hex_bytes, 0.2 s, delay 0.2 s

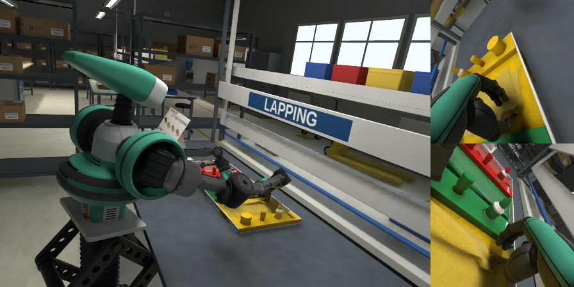R 305 608 1290, 11 96 26, -30 -21 93, 27, tips 15 26 124, 24 68 125, 7 68 125, -10 41 64, -22 39 58. L 132 606 1215, 12 99 8, -59 0 81, 28, tips 15 -26 124, 24 -69 125, 6 -68 125, -10 -40 63, -22 -39 57. Base. Camera 1491, 3 27 96, 99 -11 0

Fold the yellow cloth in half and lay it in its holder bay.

7EA7F7792800800800B7D8008008008008008008008008008008008007FD7FE8147FE7DC793800800800B6F800800800800800800800800800800800800800800800800800800
